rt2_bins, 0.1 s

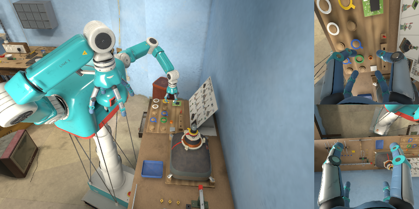R 365 -245 1418, 0 0 -100, 48 88 1, 126, tips 0 -73 123, 72 0 123, 0 72 123, -72 0 123. L 312 472 903, -1 0 -100, 57 82 -1, 63, tips 0 38 123, 38 0 123, 0 -38 123, -38 0 123. Base. Camera 706 -630 1806, -33 70 -63, 91 42 -1

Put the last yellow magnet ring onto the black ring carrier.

0 128 128 128 128 128 128 0 128 128 128 128 128 128 128 128 128 128 128 128 116 144 118 128 128 119 127 128 128 128 128 128 128 128 128 128 128 128 128 128 128 128
